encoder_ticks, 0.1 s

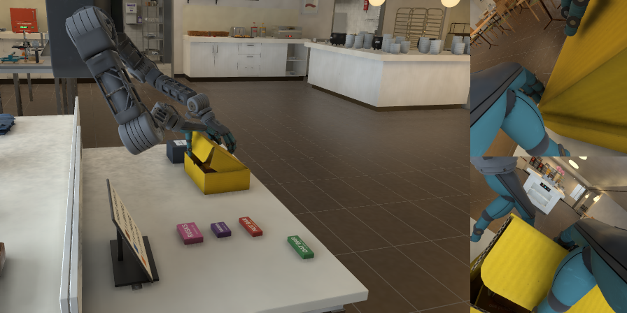R joints 26 25 -82 112 -29 -75 80, 408 29 125, 37 6 -93, 91 16 38, 96, tips 14 -14 122, 21 106 124, 4 106 126, -13 107 122. L joints 31 47 -66 100 36 -35 19, 489 135 71, 6 -5 -100, -77 63 -8, 81, tips 15 1 125, 19 -95 125, 4 -94 125, -13 -95 122. Torso joints 493. Base. Camera 199 -1589 636, 19 93 -32, 98 -19 4
2340,2337,1116,3318,1717,1199,2960,96,14,-14,122,21,106,124,4,106,126,-13,107,122,2395,2582,1302,3191,2456,1649,2261,81,15,1,125,19,-95,125,4,-94,125,-13,-95,122,493,0,0,2048

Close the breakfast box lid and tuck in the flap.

2348,2325,1129,3294,1729,1210,2956,87,16,-6,125,21,106,124,4,106,126,-13,107,122,2395,2584,1300,3195,2458,1652,2257,79,15,1,124,22,-91,126,4,-94,125,-13,-94,122,493,0,0,2048
